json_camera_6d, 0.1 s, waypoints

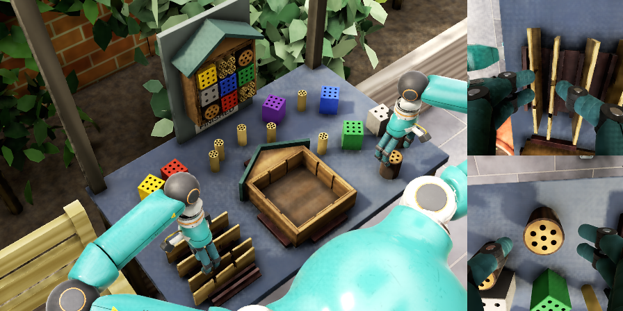R 432 -11 1453, 5 65 76, -80 48 -36, 71, tips 0 -45 146, 12 43 147, -12 43 147. L -69 241 1250, 15 73 66, -58 -48 66, 22, tips 0 20 146, 12 -19 146, -12 -19 146. Base. Camera 1222, -5 -64 -76
{"right": {"position": [0.432, -0.011, 1.453], "rotation": [0.599, 0.588, -0.544, -0.799, 0.483, -0.358], "gripper": 0.071, "thumb": [0.000, -0.045, 0.146], "index": [0.012, 0.043, 0.147], "middle": [-0.012, 0.043, 0.147]}, "left": {"position": [-0.069, 0.241, 1.250], "rotation": [-0.800, 0.483, -0.356, -0.581, -0.477, 0.659], "gripper": 0.022, "thumb": [0.000, 0.020, 0.146], "index": [0.012, -0.019, 0.146], "middle": [-0.012, -0.019, 0.146]}, "base": [0.000, 0.000, 0.000]}

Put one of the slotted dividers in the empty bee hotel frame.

{"right": {"position": [0.432, -0.012, 1.452], "rotation": [0.606, 0.588, -0.535, -0.794, 0.490, -0.361], "gripper": 0.071, "thumb": [0.000, -0.044, 0.145], "index": [0.012, 0.043, 0.147], "middle": [-0.012, 0.043, 0.147]}, "left": {"position": [-0.068, 0.254, 1.265], "rotation": [-0.800, 0.484, -0.355, -0.581, -0.477, 0.659], "gripper": 0.022, "thumb": [0.000, 0.020, 0.146], "index": [0.012, -0.019, 0.146], "middle": [-0.012, -0.019, 0.146]}, "base": [0.000, 0.000, 0.000]}
